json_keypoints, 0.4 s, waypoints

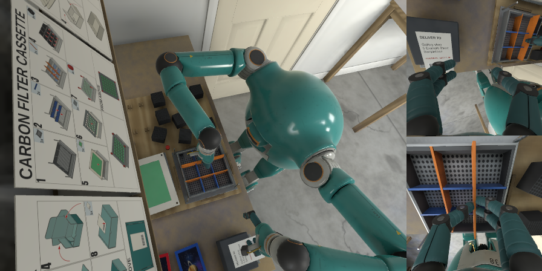R 379 -4 68, -3 -1 -100, -10 -99 2, 0, tips 0 -8 145, 12 9 146, -12 8 147. L 368 297 185, -1 -33 -94, -14 -94 33, 67, tips 0 43 145, 12 -42 147, -12 -42 147. Base. Camera 608 233 1004, -27 -33 -91, -90 42 11
{"right": {"points": [382.5, -2.3, 187.8, 379.9, 5.9, 67.7, 377.9, -14.0, 68.0], "thumb": [0.0, -7.6, 145.5], "index": [11.5, 9.0, 146.1], "middle": [-11.5, 7.9, 147.2]}, "left": {"points": [368.6, 336.6, 298.6, 361.6, 256.3, 199.6, 373.4, 337.9, 171.0], "thumb": [0.0, 42.8, 145.4], "index": [11.5, -41.6, 146.5], "middle": [-11.5, -41.6, 146.5]}, "base": [0.0, 0.0, 0.000]}

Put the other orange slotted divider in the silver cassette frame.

{"right": {"points": [383.1, 3.5, 180.7, 379.7, 7.0, 60.4, 377.8, -12.8, 61.5], "thumb": [0.0, 4.1, 139.8], "index": [11.5, 1.6, 142.8], "middle": [-11.5, -2.5, 142.9]}, "left": {"points": [368.4, 336.8, 298.9, 361.6, 256.4, 199.9, 373.4, 338.0, 171.3], "thumb": [0.0, 42.5, 145.8], "index": [11.5, -41.9, 146.9], "middle": [-11.5, -41.9, 146.9]}}
